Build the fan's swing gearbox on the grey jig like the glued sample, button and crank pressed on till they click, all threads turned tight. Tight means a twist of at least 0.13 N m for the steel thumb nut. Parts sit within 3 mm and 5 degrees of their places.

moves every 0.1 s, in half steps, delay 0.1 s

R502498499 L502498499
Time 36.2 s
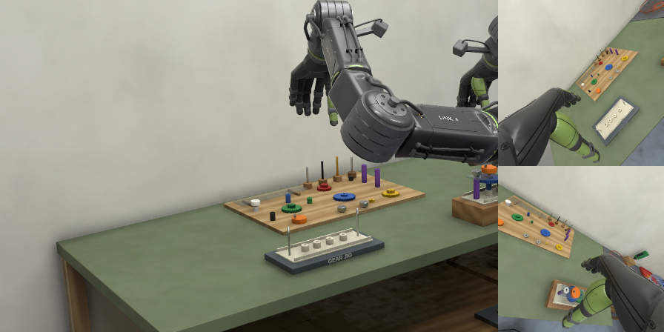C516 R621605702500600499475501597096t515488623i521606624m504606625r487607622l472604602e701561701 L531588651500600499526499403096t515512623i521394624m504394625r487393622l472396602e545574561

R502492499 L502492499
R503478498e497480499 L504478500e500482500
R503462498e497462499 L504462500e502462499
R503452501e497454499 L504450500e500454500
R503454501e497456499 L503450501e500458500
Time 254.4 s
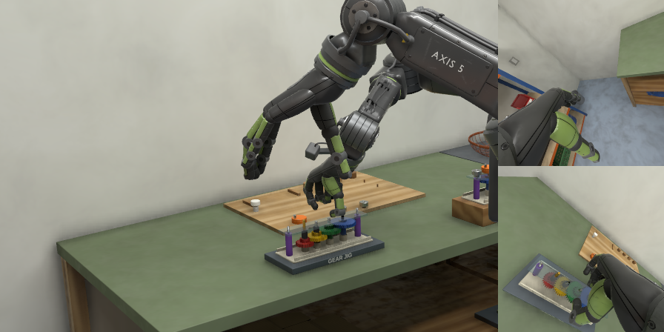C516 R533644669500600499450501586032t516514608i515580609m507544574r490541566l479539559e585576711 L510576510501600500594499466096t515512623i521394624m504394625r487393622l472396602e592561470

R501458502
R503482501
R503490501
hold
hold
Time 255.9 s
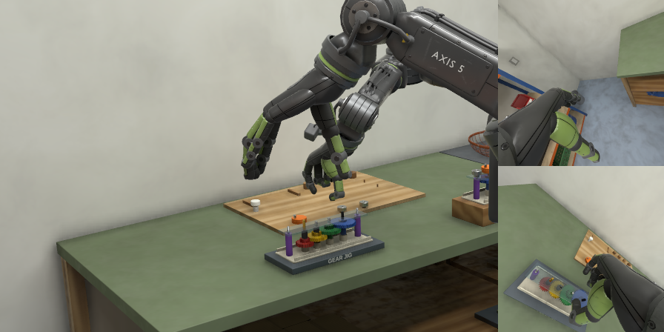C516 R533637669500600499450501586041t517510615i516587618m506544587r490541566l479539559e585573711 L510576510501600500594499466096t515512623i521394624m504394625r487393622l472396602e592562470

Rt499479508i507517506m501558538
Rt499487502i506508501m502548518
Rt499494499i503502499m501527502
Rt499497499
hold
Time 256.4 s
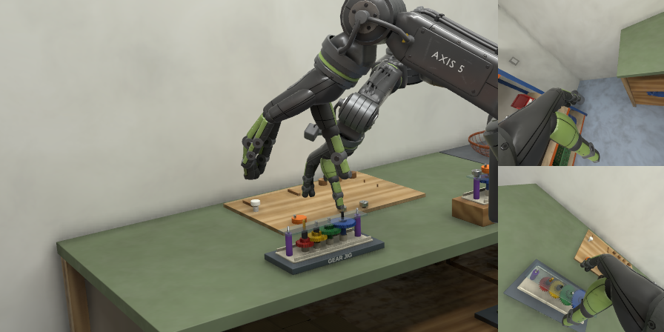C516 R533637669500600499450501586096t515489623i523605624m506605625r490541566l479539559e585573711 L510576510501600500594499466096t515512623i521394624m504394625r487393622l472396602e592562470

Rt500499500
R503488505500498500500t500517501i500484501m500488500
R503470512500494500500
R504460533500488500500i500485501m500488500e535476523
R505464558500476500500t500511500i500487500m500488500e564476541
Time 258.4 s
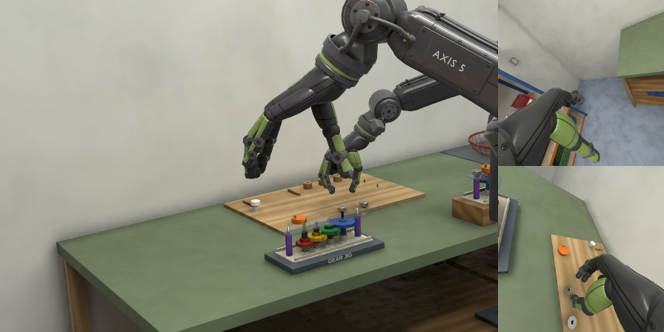C516 R550654730500600499401500514034t515522624i524571625m506571625r490541566l478539560e645581729 L511575511501600500594499466096t515512623i521394624m504394625r487393622l472396602e592562470

R501512497e490494503
Re497496499
R502498499
hold
R500504500
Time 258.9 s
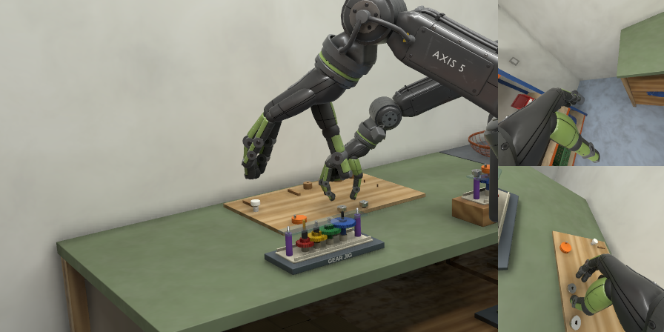C516 R550656730500600499401500514034t515522624i524571625m506571625r490541566l478539560e644580729 L511576511501600500594499466096t515512623i521394624m504394625r487393622l472396602e592562470

R499514498500498500500
R498524497
R499528498
R500524500
R500518500
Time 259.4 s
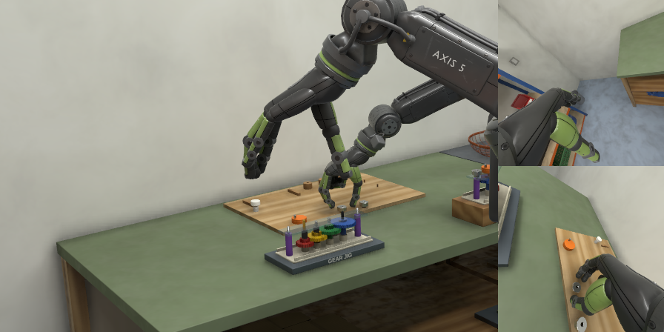C516 R549661730500600499401500513034t515522624i524571625m506571625r490541566l478539560e642581729 L511576511501600500594499466096t515512623i521394624m504394625r487393622l472396602e592561470

R500510500
R500504500
hold
R502498499
hold
Rt500506500i500496500m500495500
hold
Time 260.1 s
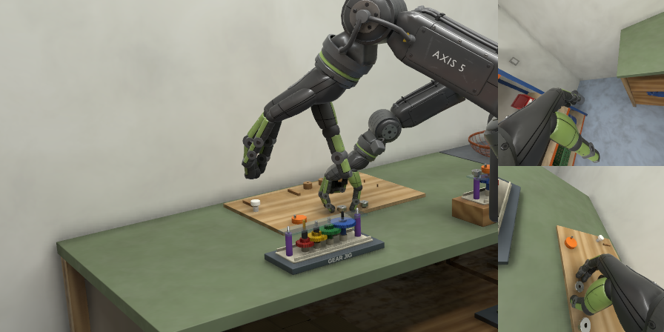C516 R549663730500600499401500513032t515523624i524571625m506571625r490541566l478539560e641582729 L511576511501600500594499466096t515512623i521394624m504394625r487393622l472396602e592561470

Ri500496500m500495500
Rt500505500i500496500m500495500
Rt500504500i500496500m500495500
Rt500504500i500496500m500495500
Rt500505500i500496500m500494500
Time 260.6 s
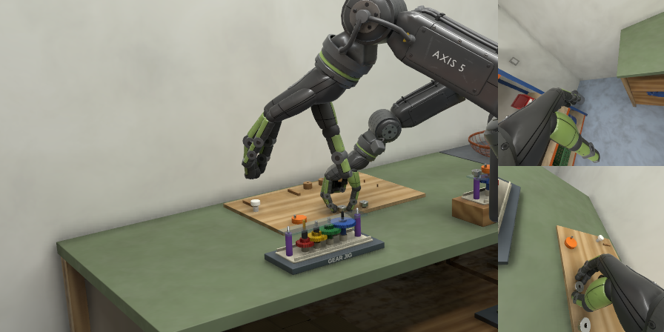C516 R549663730500600499401500513018t515530625i524565625m506563626r490541566l478539560e641582729 L511576511501600500594499466096t515512623i521394624m504394625r487393622l472396602e592561470

Rt499500500i500496501m500499500
Ri500496500
Rt500503499i500499500m500498499
Rt501509498i500499499m500495498r500500499l500500499
Rt502513497i499497499m500493498r500500497l501500497
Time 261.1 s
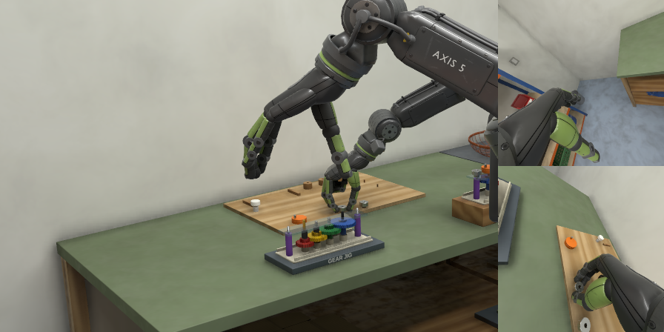C516 R549663730500600499401500513015t515531625i524562626m506561626r490541566l478539560e641582729 L511576511501600500594499466096t515512623i521394624m504394625r487393622l472396602e592561470

R500492500m500494498
R500478500i499495498r500500497
R500456496t500510497r500500497l501501497
R497438490
R491426477i499496499r499500497
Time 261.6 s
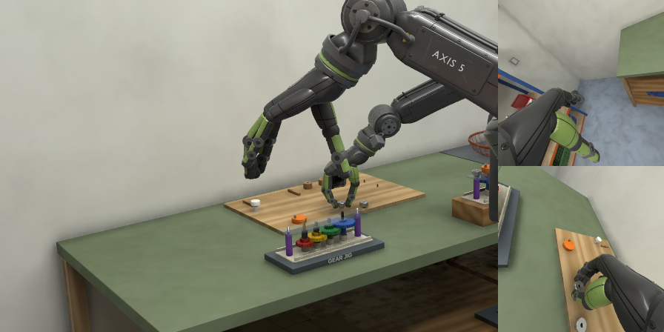C516 R549657729500600499401500514013t516532625i524562625m506561626r491540562l479539556e644580729 L511576511501600500594499466096t515512623i521394624m504394625r487393622l472396602e592561470

R481418460r499500497l500500498
R473422444
R468432431r500501497l500500498
R462446422e452478501
R458456415t500511497i499494498m500493497l500501498
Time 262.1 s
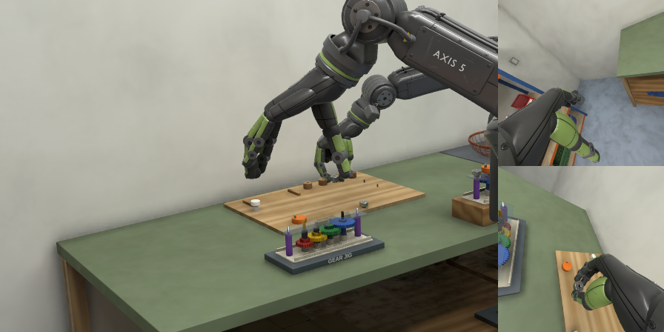C516 R541636713500600500401500513013t516533624i524562625m506561626r490541558l479540553e638576729 L511576511501600500594499466096t515512623i521394624m504394625r487393622l472396602e592561470

R456468412499498498500r500501499
R456480412r500501499
R457488409l500501499
R456494408t500510497i499496499m499494498r500501499e415484483
R456498408e411482477
